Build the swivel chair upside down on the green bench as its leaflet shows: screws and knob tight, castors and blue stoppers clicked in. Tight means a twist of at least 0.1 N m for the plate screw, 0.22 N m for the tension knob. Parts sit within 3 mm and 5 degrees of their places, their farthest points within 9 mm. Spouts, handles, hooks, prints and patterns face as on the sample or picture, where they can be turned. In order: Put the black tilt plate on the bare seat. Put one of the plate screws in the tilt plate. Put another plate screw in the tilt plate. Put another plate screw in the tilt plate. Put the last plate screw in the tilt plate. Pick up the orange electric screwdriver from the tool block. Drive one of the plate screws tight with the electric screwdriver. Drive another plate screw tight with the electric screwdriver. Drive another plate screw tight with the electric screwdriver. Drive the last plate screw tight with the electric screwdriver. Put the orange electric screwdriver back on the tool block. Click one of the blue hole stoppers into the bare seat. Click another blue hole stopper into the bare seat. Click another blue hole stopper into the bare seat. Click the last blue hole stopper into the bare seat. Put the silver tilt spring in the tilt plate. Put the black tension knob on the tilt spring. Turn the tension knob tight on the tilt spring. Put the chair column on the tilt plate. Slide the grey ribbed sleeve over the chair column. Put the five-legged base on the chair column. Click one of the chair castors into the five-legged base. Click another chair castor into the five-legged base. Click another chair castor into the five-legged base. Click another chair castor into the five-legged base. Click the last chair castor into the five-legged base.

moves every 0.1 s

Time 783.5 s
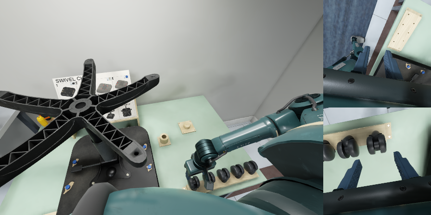C544 R538662306500600499404500473066e600565311 L374610225499600500462500592030e391514164 E478544

R503538494500504501500e488518501
R501535497e488518500
R501534497e487518500
R500528498
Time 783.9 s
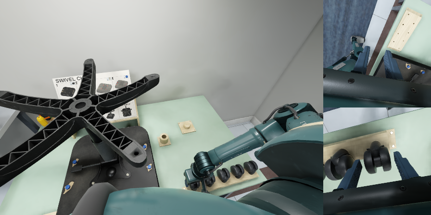C544 R539678304499600499403499476066e595573312 L374610225499600500462500592030e391514164 E478544

R500521499
R500511500
hold
hold
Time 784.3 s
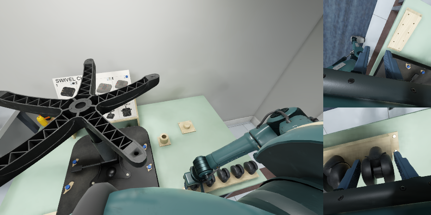C544 R539684303499600499403499476066e593576311 L374610225499600500462500592030e391514164 E478544

R500499501500500500460
R500500501500501500460
R500500500500500500460
R500500500500500499460
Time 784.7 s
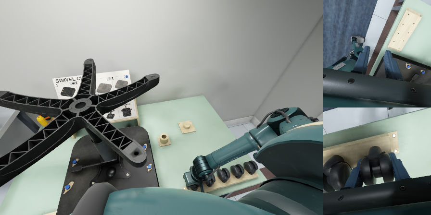C544 R538684303499600499403499476048e593576311 L374610225499600500462500592030e391514164 E478544

R501500500500500499460
R501500500500500500490
R501499500500500500490
R501494500500500500490
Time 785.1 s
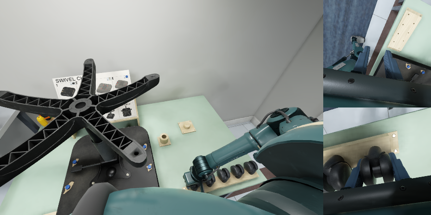C544 R538683303499600499403499477047e593576311 L374610225499600500462500592030e391514164 E478544

R500488500
R500483501
R500479502500499500500
R499468505500495500500
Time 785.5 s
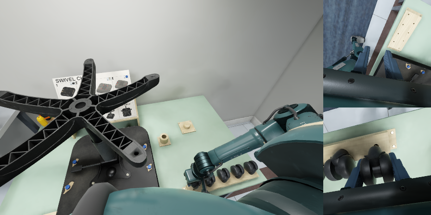C544 R539675304499600499403499475047e596572311 L374610225499600500462500592030e391514164 E478544

R497456509500491500500
R496449513500489500500e512470504
R495447514500488500500e511470503
R494447515500488499500e511473501
